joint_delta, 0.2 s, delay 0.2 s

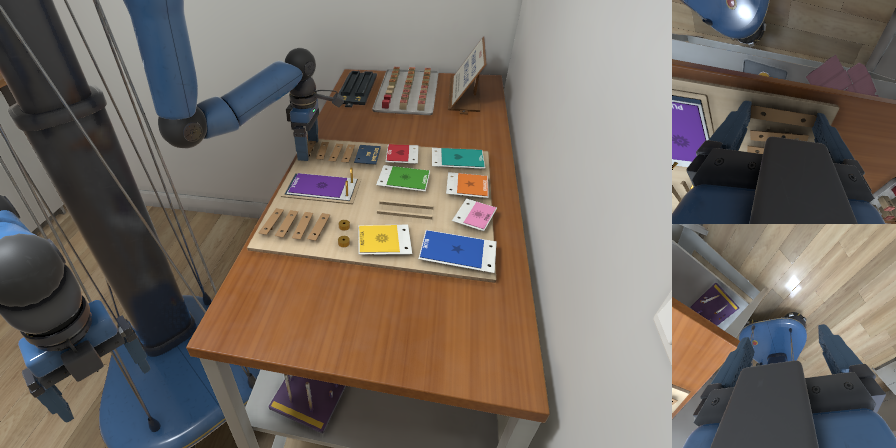R joints -7 9 105 0 -114 7, 474 -166 90, 0 0 -100, 0 -100 0, 94. L joints 90 -12 116 0 -104 125, 79 494 28, 0 0 -100, -58 81 0, 89. Torso joints 730. Base. Camera 940 -117 626, -60 48 -64, 66 75 -5

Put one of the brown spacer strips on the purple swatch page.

L497501509500490503495 B500500500
